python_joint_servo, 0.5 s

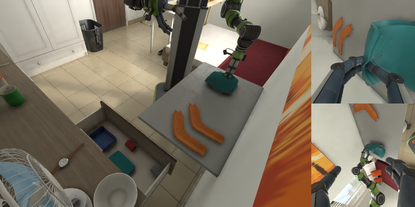R joints 19 11 100 88 -82 135, 565 -152 1230, 11 81 -57, -56 -42 -71, 105, tips 0 -61 146, 12 60 147, -12 60 147. L joints 2 2 93 0 -95 -29, 558 196 982, 57 -29 -77, -68 35 -64, 1, tips 0 13 143, 12 -5 146, -12 -6 146. Torso joints 838. Base. Camera 1318 -200 1487, -68 -1 -73, -8 99 7
right.servo_j([0.329, 0.191, 1.751, 1.540, -1.436, 2.364])
right.gripper.move(0.105)
right.move_thumb(0.000, -0.061, 0.146)
right.move_index(0.012, 0.060, 0.147)
right.move_middle(-0.012, 0.060, 0.147)
left.servo_j([0.041, 0.039, 1.620, 0.001, -1.660, -0.510])
left.gripper.move(0.001)
left.move_thumb(0.000, 0.013, 0.143)
left.move_index(0.012, -0.005, 0.146)
left.move_middle(-0.012, -0.006, 0.146)
torso.move(0.838)
base.move(0.000, 0.000, 0.000)

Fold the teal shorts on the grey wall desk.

right.servo_j([0.330, 0.190, 1.751, 1.541, -1.436, 2.364])
right.move_thumb(0.000, -0.062, 0.146)
right.move_index(0.012, 0.061, 0.147)
right.move_middle(-0.012, 0.061, 0.147)
left.servo_j([-0.036, 0.221, 1.325, -0.055, -1.672, -0.435])
left.gripper.move(0.000)
left.move_thumb(0.000, -0.003, 0.136)
left.move_index(0.012, 0.010, 0.138)
left.move_middle(-0.012, 0.009, 0.138)
